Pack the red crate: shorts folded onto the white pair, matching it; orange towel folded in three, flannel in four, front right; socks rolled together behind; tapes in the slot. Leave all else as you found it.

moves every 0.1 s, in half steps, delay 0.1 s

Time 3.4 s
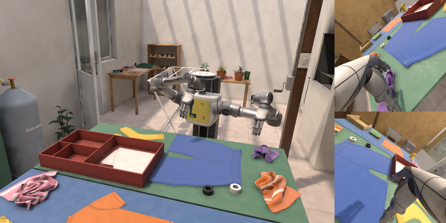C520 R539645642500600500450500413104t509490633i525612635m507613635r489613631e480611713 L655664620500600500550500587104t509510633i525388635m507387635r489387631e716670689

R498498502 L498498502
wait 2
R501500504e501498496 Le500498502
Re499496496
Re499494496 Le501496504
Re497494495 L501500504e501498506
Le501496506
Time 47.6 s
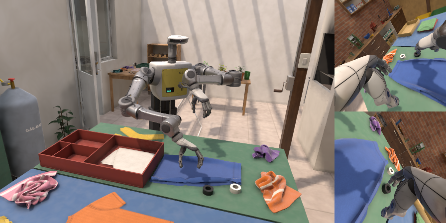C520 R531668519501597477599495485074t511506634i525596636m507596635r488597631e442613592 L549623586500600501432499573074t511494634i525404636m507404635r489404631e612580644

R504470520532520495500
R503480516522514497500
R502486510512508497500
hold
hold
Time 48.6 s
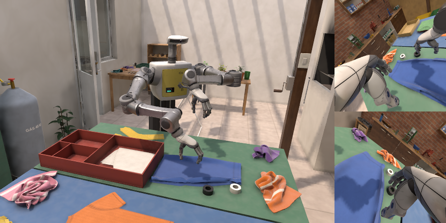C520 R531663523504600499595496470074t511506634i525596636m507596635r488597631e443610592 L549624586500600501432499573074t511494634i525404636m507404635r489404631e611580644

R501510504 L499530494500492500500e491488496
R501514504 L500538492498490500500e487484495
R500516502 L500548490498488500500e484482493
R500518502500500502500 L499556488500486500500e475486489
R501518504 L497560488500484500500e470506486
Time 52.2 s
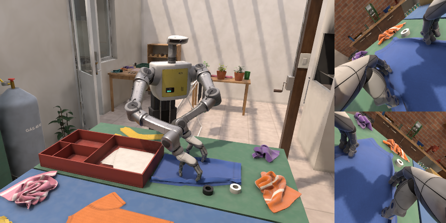C520 R532691524501600499595499470074t511506634i525596636m507596635r488597631e450624595 L546691568501600500405501530074t511494634i525404636m507404635r489404631e578611637

hold
hold
hold
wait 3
R500500502 L501500504
hold
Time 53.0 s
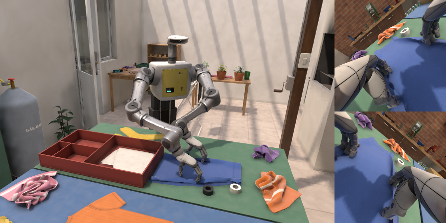C520 R532692524501600499595499470074t511506634i525596636m507596635r488597631e450624595 L545692567501600500404502529074t511494634i525404636m507404635r489404631e577612637

R501502504 L501502504
L501502504
R499502504 L501504504
hold
R501502504 L502502502
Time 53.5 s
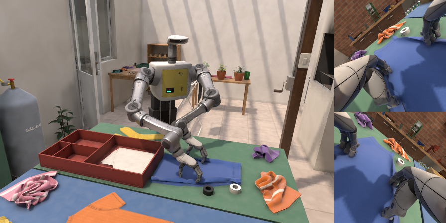C520 R532693524501600499595499470074t511506634i525596636m507596635r488597631e451624595 L545693568501600500404501529074t511494634i525404636m507404635r489404631e577612637

R501502504 L502502502
R501502504 L501502504
R501500504500500498500 L501502504500502498500
R501500504m499501500 L501502504
R500502502 L501504504t500501500
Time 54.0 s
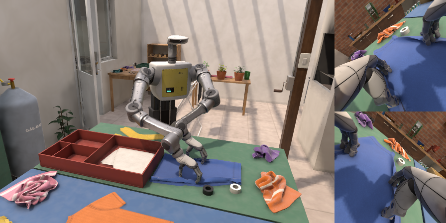C520 R532694524502600499595498470074t511506634i525596636m507596635r488597631e451625596 L545694567502600500405502530074t511494634i525404636m507404635r489404631e577613638

R500502502 L503504503
R501498504 L502498502
Rt500500499m500501500
Lr500499500
hold
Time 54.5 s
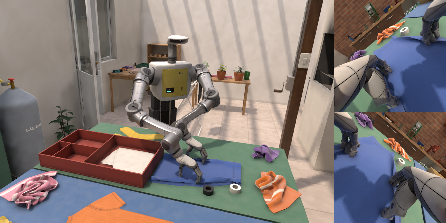C520 R532694524502600499595498470075t511505634i525596636m506596635r488597631e451625596 L545694567502600500405502530074t511494634i525404636m507404635r489404631e577613638

hold
Rt500501500
hold
Rt500501501 L501500504
R502500502 L501502504
R502502502
R501502504 L503502503
R501502504 L503504503
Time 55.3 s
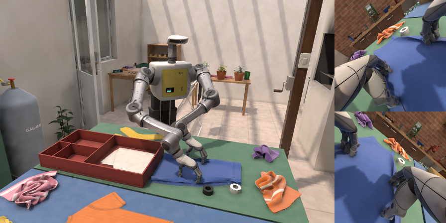C520 R532694524502600499595498470075t511505634i525596636m506596635r488597631e451625596 L546694568502600500405502530074t511494634i525404636m507404635r489403631e577613638

Lt500501500
R501504504 L500504502
hold
Rm500502501 L501504504
hold
Ri499499500
Lr501499500
Ri499500500m500501500 Lr501500500
Rt501503500i500497500m500498500r500498500 Lr500503500
Rt500506500r500494500 Lt500492500i500504500m500502500r499506500
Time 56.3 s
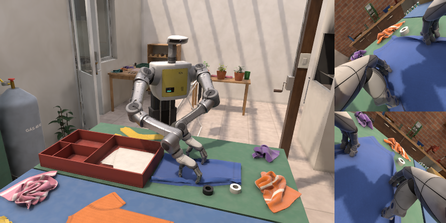C520 R532694524502600499595498470074t511506634i524596635m507596635r488596631e451625596 L546694568502600500405502530074t511494634i525404636m507404635r489404631e577613638

Rt501516500i500491500m500495500 Lt501484500i499509500m500505500
Rt501525498i500487500m500492499r500495500 Lt501478499i499512500m500507500
Rt502530496i499484499m500489499r500496500 Lt502472496i499515499m500510499r500504500
Rt501521496i500487498m500489499r500494500 Lt501481497i500512499m500510499r500507500
Rt499509498i500493499m500494500r500496500 Lt500492498i500509499m500510499r500509500
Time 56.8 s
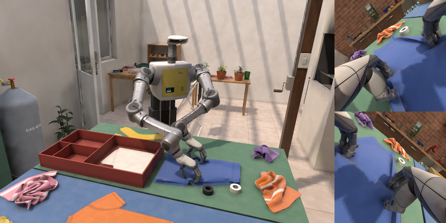C520 R532694524502600499595498470032t516534632i524579635m507584634r489587631e451625596 L546694567502600500405502530034t516467632i524420635m507415634r488413631e577613638

Rt497492501i500502500m500500501r500499500 Lt499501500m500508500r500510500
Rt496482503i500509501m500505501r500503500 Lt498504501i500503500r500509500
Rt497480502i501510501m500506501 Lt498505501i500501500r500507500
Rt497482502i501509501m500506501 L499504504r500505500
Rt498486500i501507500 Lt499504501r501504500
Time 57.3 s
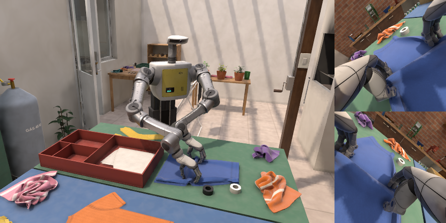C520 R532694524502600499595498470054t513517634i525587635m507588635r489588631e451625596 L546694567503600499405503530031t515470632i524424635m507422634r488424631e576614638

Rt498490500 L501506504m500501501
Rt499493500 Lt499504502i500499501
hold
Rt500501500r500499500 Lr500502500
Rt501510500i499496500m500498500r500496500 L499506504t499503501i501500500m500502500r500503500
Rt501518499i499491500m500496500
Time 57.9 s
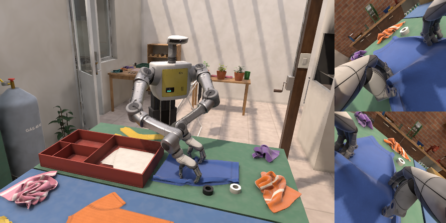C520 R532694524502600499595498470064t512509634i525591635m507589635r489588631e451625596 L546694567502600499405502530032t515471634i524424635m507422635r489426632e577613638

Rt502523497i499488499m500494499 Lt499502500
R501502504t501517498m500494499r500496500 L499504504
Rt500509499i500494500m500494500r500493500 Lt499504500i500499500m499500500r500500499
Rt499501500m500495500r500493500 Lt499507501i500495500m500496500r500494500
R501502504t499498500m500496500r500494500 Lt498511501i500492500m500492500r500489500
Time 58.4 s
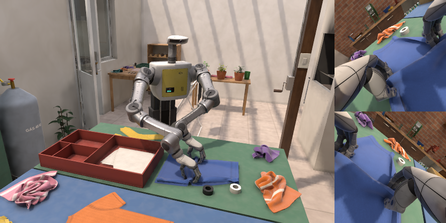C520 R532694524502600499595498470034t515530632i524578635m507581635r489580631e451625596 L546694567502600500405502530032t515472633i525424635m507423635r489427631e577613638

Rt499498501m500496500r500495500 Lt498511500i500491500m500492500r500488500
Rt499497501 Lt498511500i500493500m500494500r500490499
R500504502t499497501 Lt499509500i500495500m500496500r500496500
Rr500498500 L500504502t499507500r500499500
Rt499497501 L500506502t499503501
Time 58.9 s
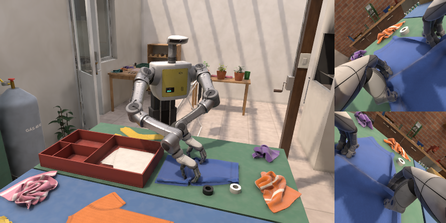C520 R532694524502600499595498470033t515528633i524576635m507578635r489574631e452625596 L546694568502600500405502530054t513484633i525414635m507414635r489413631e577613638

Rt499497501i500501501r500501500 Lt500498501i500503501m500503501r500503500
Rt499494501i501503501m500502501r500505500 Lt501491500i500505500m500502500r500505500
Rt499492500i501505500m500504500r500509500 Lt501482497i499509499m500504499
Rt499492501i500506500m500504501r500509500 Lt502474495i499513498m500507499r500504500
Rt499492501i500506500m500504501 Lt501482496r500504500
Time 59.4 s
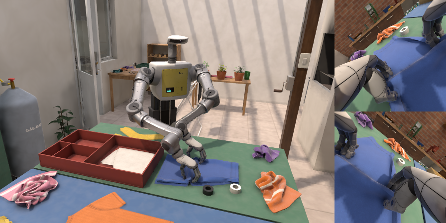C520 R532694524502600499595498470040t514524633i525579635m507580635r489580632e452625596 L545694567502600500405502530039t515473633i524420635m507417634r489418631e576614638

Rt499493501m500503500r500502500 Lt499494500i500506500m500505500r500506500
Rt499494500i500503500 Lt498503501i500502500m500503500r500506500
Rt500497500r500499500 Lt498505502r500505500
R499504504t500501500i500499500r500496500 Lt498505501i500500501
Rt501508499i500496499m500498500r500495500 L499504504500500502500t498508502i500497501m500499501r500498500
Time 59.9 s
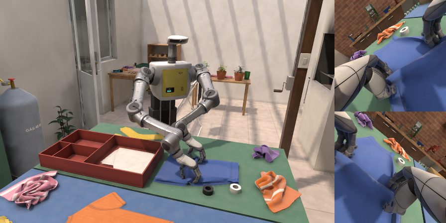C520 R532694524502600499595498470048t514520634i525583635m507583635r489583632e452625595 L546694567503600499405503530024t516465632i524426634m507423634r489425631e576614638

Rt501516498i500491499m500495500 Lt498512502i501495501m500497501r500495500
Rt502523495i499488498m500493499 Lt498512502i501494501m500497501r500494500
Rt501517496r500498500 Lt498511501i501495500m500497500
Rt500507499i500495500m500496500r500495500 Lt498509501i500495500
R501504504t498498502i500498501r500495500 Lt499508501m499498500
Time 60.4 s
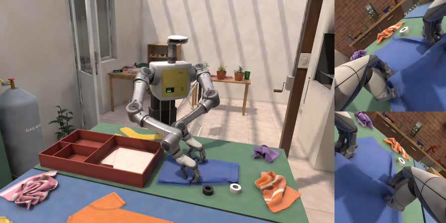C520 R532694524502600499595498470019t517540630i524573634m507577634r489577632e452625596 L546694567502600499405502530039t514476634i525421635m507420635r489420631e577614638

Rt498495502i500500501r500496500 Lt499507501m499499501
Rm500498500r500496500 Lt499507501
Rt499495501 L501506504t499505500i500498500m500499500r500501500
Rm500499500 Lt500498500i500503500m500503500r500503500
Rt498493502i501503501m500500501r500503500 Lt500493499i500503500m500502500r500505500
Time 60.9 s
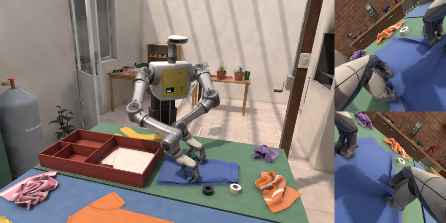C520 R532694524502600499595497470022t516535632i524572635m507576634r489571632e452625596 L546694567502600499405502530045t514480634i525419635m506419635r489420631e577613638

Rt498490502i501505501m500501501r500506500 L501504504t501483497i500508499m500504499
Rt498490502m500502501r500506500 Lt502473493i499513497m500507498r500503500
Rt498490501i500505500 Lt502478494m500507498r500503500
Rt498490501 L501504504t500491498i499506499m500505500r500504500
Rt498491501i500504500 Lt498502502i500502501r500504500
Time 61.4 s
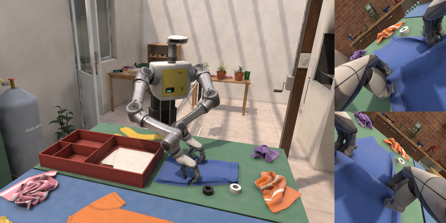C520 R532694524502600499595498470032t515528634i525576635m507577635r489577632e452625596 L546694567502600499405502530013t518457629i524430633m506427633r489426631e577614638

R499504504t499492501 Lt498505503i500500501r500504500
Rt499493501 L499506504t498505502r500505500
Rt499494500m499501500 Lt499504502m500502501r500505500
Lt499505502m500501501
Ri500502500r500499500 Li501499501
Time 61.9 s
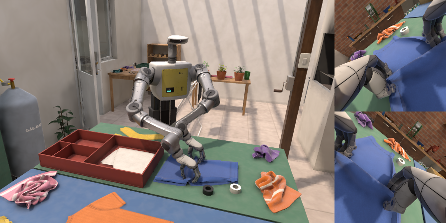C520 R532694524502600499595498470040t514522634i525579635m506578635r489578632e452625596 L546694567502600499405502530017t517462632i524430634m506429635r488431632e577614638

Rt500503500i500497500m500497500r500498500 L499506504t499505501i501498501r500501499
Ri500496500 Lt499507501i500497501m500498500r500498499
Rt501504500 Lt498509501i500496500m500497500r500494500
R501506504t500501500i500501500m501500500r500498500 L501506504t498509501r500494500
Rt501512498i500495499m500497499r500495500 Lt499508501i500496501m500497501r500495500
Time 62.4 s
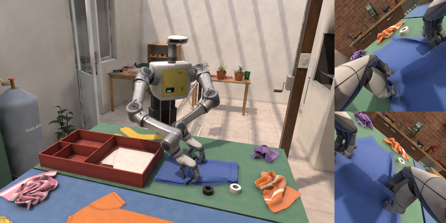C520 R532694524502600499595498470036t514523634i525576635m506576635r489575632e452625596 L546694567502600499405502530025t516468633i525428635m506426635r488426632e577614638

Rt502521495i499489497m500494498 Lt499505501m500498501r501500500
R501504504t503530491i499484496m500491498 Lt499503501r500502500
Rt502525491i499486496m500491498r500498500 Lt500496500i500501500m500501500r500506500
R501502504t500514495i499490498m500493499r500496500 Lt501489498i500505499m500503499
Rt499507498i499493499m500495500r500496500 L501504504t501486496i500507498m500504499
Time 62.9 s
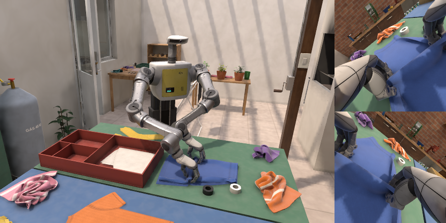C520 R532694524502600499595498470007t518544630i524566633m507569633r489569632e452626596 L546694567502600499405502530024t516467633i524428635m506427635r488429632e577614638

R501504504t499503500i500495500r500496500 Lt501489497r500502500
Rt499500501i500497500m500497500r500496500 L501504504t500496499i500503500r500502500
Rt499499501i500498500r500496499 L501504504t500491498i499505499m500504500
Rt499498501i500499500m500498500 Lt500488496i499507498m500505499r500502500
Rt499504499i500497499m500496500 L501506504t502478491i499513496m500508498r500503500
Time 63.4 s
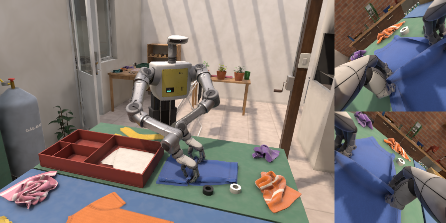C520 R532694524502600499595497470010t517540632i524564634m507567634r489564631e452626596 L546694567502600499405502530011t517459632i524432634m507430634r488431632e577614638

R499504504t500507498i500495499r500498500 Lt501480492i499513496
Rt501517494i499490497m499493498 Lt501480491i498513496m499507498
Rt502523491i498487495m499491497 Lt502479491i498514496m499508498r500503500
Rt502524489i498486494m499491496r500498500 Lt502479490i498515495
R499504504t502524489i498485494m500490497 Lt502478490m500509497
Rt502524489r500497500 Lt502477489i499516494r500503499
Rt502524489i498484494 L499506504t502477489
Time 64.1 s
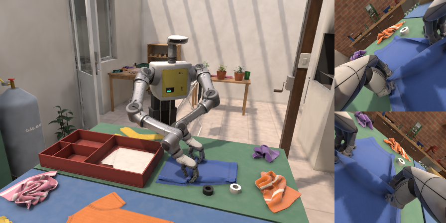C520 R532694524503600499595497470005t517542632i524563634m506564635r489561632e451625596 L546694567502600499405502530005t518455631i525434634m506433634r488434632e577614638

Rt502525489m499489496r500497499 Lt502477489i498516494m499509497r500503499
R499504504t502526489i498483494r500497499 Lt502477489
Rt503526488 Lt502477489
Rt503526488i498482493m500489496r500497499 Lt502477489m500509497
Rt503527488m500488496r500496499 Lt502477489r501503500
R498502502t503527488 L499502504t502477489
R499496504t503527487 L499498504t502477489
R499488504t503528487i497482493m499488495r500496499 L501490504t502477489i498517494
R501480504t503528487 L501480504t502477489
R501468504500500502500t503528487 L501470504t502477489m500509496
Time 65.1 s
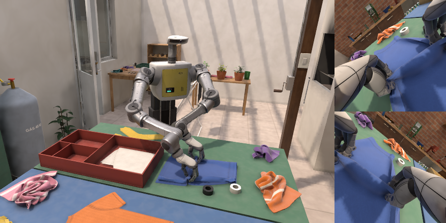C520 R532693524502600499595498470005t517542633i524562635m506563636r488560632e450625595 L546693567502600500405502530005t518455631i524434634m507434635r489436632e578613638

R501460504t503529487i498481492m500488495 L499464504t502476489r500503499
R501460504t503529487 L501460504t502476489
R501460504t503529487r500497499 L501460504t502476489
R500460502t503529486 L502460502t502476488i498518493m499509496
R500460502t503529486i498480492 L500460502t502476488e501476494
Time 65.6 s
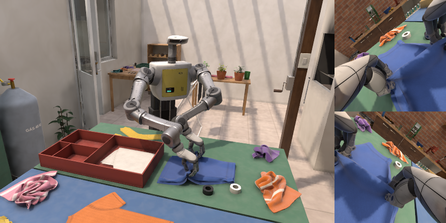C520 R532683524501600499595498470005t517542633i523562635m506563636r488559632e447620594 L546683568502600499405502530005t518455632i524434635m507434635r489437632e581607637

R500460502t503529486r500497499 L501460504t502476488e503474495
R501458504t503529486 L501460504t502476488e503480497
R501460504t503530486 L503460503500498502500t502476488e501478494
R500460502t503530486m499488494r501497499 L501462504t502476488e501480496
R500462502t503530486 L501464504t502476488
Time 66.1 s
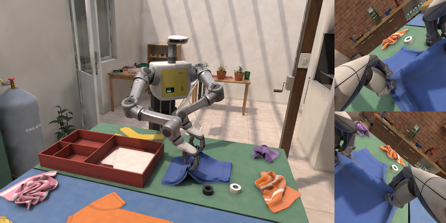C520 R532673524501600499595498470004t517542633i523562636m506562636r488558632e445616593 L546673568501600500404501530005t518455632i524434635m507434635r489437632e583600636

R500466502502500502500t503530486 L501468504t502476488
R501474504t503530486 L501474504t502476488
R501480504t503530486 L502480502t502476488
R500488502t503530486 L502488502t502476488
R500492502t503530486 L501494504t502476488
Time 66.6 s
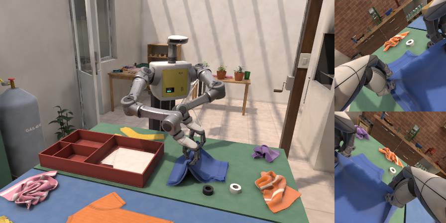C520 R532667524501600500595499470004t517542633i523562636m505562636r489558632e445613592 L546667567501600500404501530005t518455632i524434635m507434635r489437632e584598635

Rt503530486 Lt502476488
Rt503530486 Lt502476488
Rt503530486 Lt502476488
Rt503530486 Lt502476488
Rt503530486 L501496504t502476488
R501490504t503530486 L501490504t502476488
R501482504t503530486 L501482504t502476488
R501472504498500500500t503530486 L501474504t502476488
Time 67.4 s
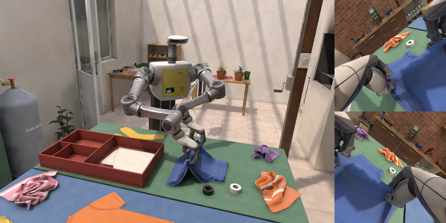C520 R532665524501600500596499470004t517542633i523562636m505562636r489558632e445612592 L546666567501600500404501530005t518455632i524434635m507434635r489437632e585597635

R501466504t503530486 L501466504t502476488e500468498
R501458504t503530486 L503458503t502476488e497450495
R501452504t503530486 L503452503t502476488e500452498
R501450504t503530486 L501450504t502476488e495452497
R501448504t503530486 L501448504t502476488e496448499
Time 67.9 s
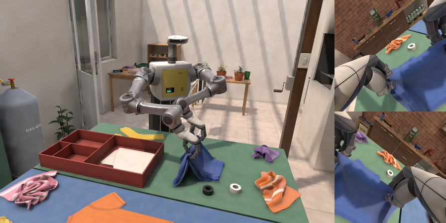C520 R532655524501600500596499470004t517542633i523562636m505562636r489558632e444607590 L546656568501600499405501530005t518455632i524434635m507434635r489437632e585585635

R501452504t503530486 L501450504t502476488e496454501
R501448504t503530486 L501448504t502476488e496464501
R501448504t503530486 L501450504502500502500t502476488e497462503
R501450504t503530486 L503448503t502476488e493450504
R501450504t503530486 L503450503t502476488e493458504
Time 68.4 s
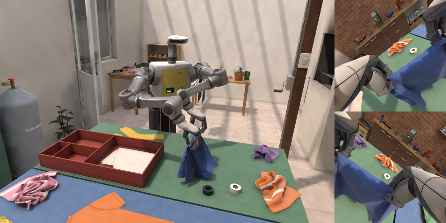C520 R532643524501600500596499470004t517542633i523562636m505562636r489558632e443600589 L546643568500600500404500530005t518455632i524434635m507434635r489437632e585572635

R501450504t503530486 L501450504t502476488e495470503
R501448504500502502500t503530486 L501450504t502476488
R501448504t503530486 L503450503500502500500t502476488
R499450504498502500500t503530486 L503450503t502476488e496460509
R499450504498502500500t503530486 L503450503500502500500t502476488e490450510
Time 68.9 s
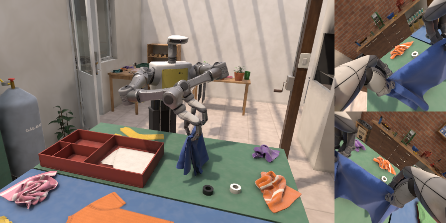C520 R532630524500600500595500470004t517542633i523562636m505562636r489558632e443594588 L546630568500600500405500530005t518455632i524434635m507434635r489437632e585562637

R497450507500504500500t503530486 L503448503500504500500t502476488e492456510
R497448507500504500500t503530486e507470496 L505448503500506500500t502476488e500472508
R499448504500506500500t503530486 L506448501t502476488
R497450505500506500500t503530486 L506450501500504500500t502476488
R497450505500506500500t503530486 L505450503500506500500t502476488
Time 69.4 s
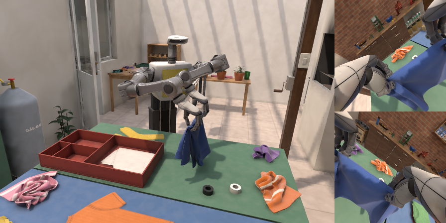C520 R531617525500600499594499466004t517542633i523562636m505562636r489558632e443587588 L547617567500600500406500534004t518455632i524434635m507434635r489437632e585553639

R495450505500506500500t503530486 L505450503500506500500t502476488
R497454507500506500500t503530486 L505456503500506500500t502476488
R497462507500506502500t503530486 L505462503500506500500t502476488
R499470504t503530486 L505472503t502476488
R498478502500502500500t503530486 L505480503498502500500t502476488
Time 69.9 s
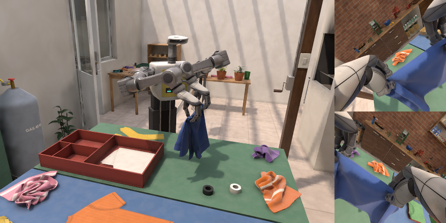C520 R530606525500600500592500461004t517542633i523562636m505562636r489558632e443581588 L548606567500600500408500539004t518455632i524434635m507434635r489437632e586548642

Rt503530486 L503488503t502476488
R499494504t503530486 Lt502476488
Rt503530486 Lt502476488
R501496504t503530486 Lt502476488
Rt503530486 Lt502476488
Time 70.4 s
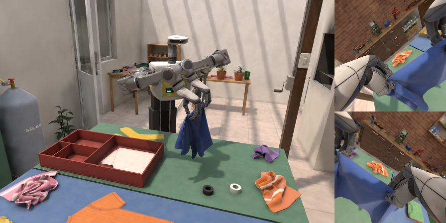C520 R530604525500600500592500461004t517542633i523562636m505562636r489558632e443581588 L548604567500600500408500540004t518455632i524434635m507434635r489437632e587547642

Rt503530486 Lt502476488
Rt503530486 Lt502476488
Rt503530486 Lt502476488
Rt503530486 L501496506t502476488
Rt503530486 Lt502476488
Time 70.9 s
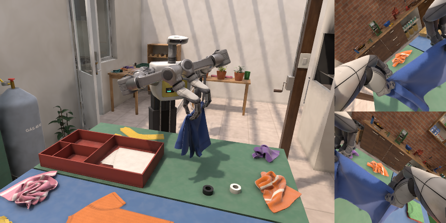C520 R530604525500600500592500461004t517542633i523562636m505562636r489558632e443581588 L548604567500600500408500540004t518455632i524434635m507434635r489437632e587547642

Rt503530486 Lt502476488
Rt503530486 Lt502476488
Rt503530486 Lt502476488
Rt503530486 Lt502476488 B501502494
Rt503530486 Lt502476488 B502504483
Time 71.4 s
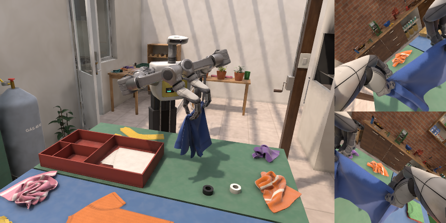C520 R530604525500600500592500461004t517542633i523562636m505562636r489558632e442581589 L548604567500600500408500540004t518455632i524434635m507434635r489437632e587547641

Rt503530486 Lt502476488 B503508470
Rt503530486 Lt502476488 B504511458
Rt503530486 Lt502476488 B505513448
Rt503530486 Lt502476488 B507515440
Rt503530486 Lt502476488 B508517432
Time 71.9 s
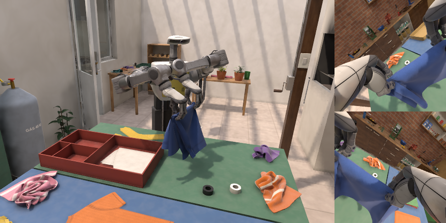C520 R506604524500600500585500448004t517542633i523562636m505562636r489558632e427581600 L530604562500600500415500553004t518455631i524434635m507434635r489437632e578547629

Rt503530486 Lt502476488 B508518426
Rt503530486 Lt502476488 B508519423
Rt503530486 Lt502476488 B509520422
Rt503530486 Lt502476488 B509520423
Rt503530486 Lt502476488 B508518426
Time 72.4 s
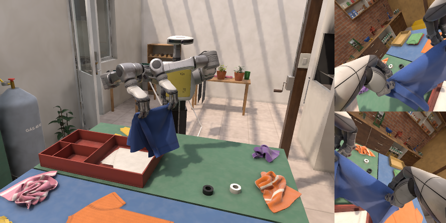C520 R460604530500600500567500426004t517542633i523562636m505562636r489558632e406581626 L494604561500600500433500574004t518454631i524434635m507434635r489437632e559547611

Rt503530486 Lt502476488 B507517431
Rt503530486 Lt502476488 B507516438
Rt503530486 Lt502476488 B506513448
Rt503530486 Lt502477488 B505510458
Rt503530486 Lt502476488 B503508469
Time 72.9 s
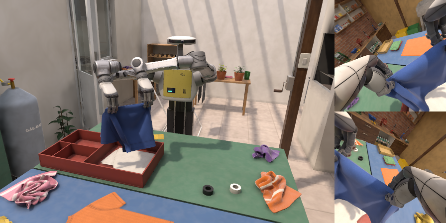C520 R425604545500600500549500413004t517542633i523562636m505562636r489558632e395581649 L465604567500600500452500587004t518454631i524434635m507434635r489437632e541547601

Rt503530486 Lt502476489 B502505481
Rt503530486 Lt502477489
Rt503530486r500497499 Lt502476489m500510496
Rt503530486 Lt502476488
Rt503530486 Lt502476488
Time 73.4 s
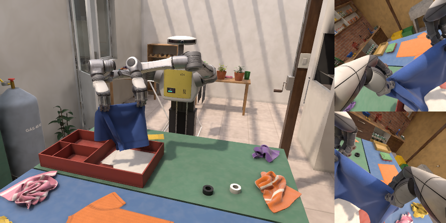C520 R419604549500600500544500410004t517542633i523562636m505562636r489558632e393581653 L459604569500600500456500590004t518454632i524434635m507434635r489437632e538547600

Rt503530486 Lt502476488m499510496r500502499
Rt503530486 Lt502476488i498519493
Rt503530486 Lt502476488
Rt503530486 Lt502476488r500502500
Rt503530486 Lt502476488i499520493
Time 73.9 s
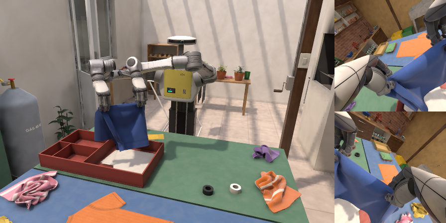C520 R419604548500600500544500410004t517542633i523562636m505562636r489558632e394581653 L459604569500600500456500590004t518454631i523433635m506434635r489438631e538547600

Rt503530486 Lt502476488
Rt503530486 Lt502476488
Rt503530486 L504498501t502475488m500511496r500502499
R502498502500504500500t503530486 L503498497500504500500t502475488
R500496502500506500500t503530486 L505498493500506500500t502475488
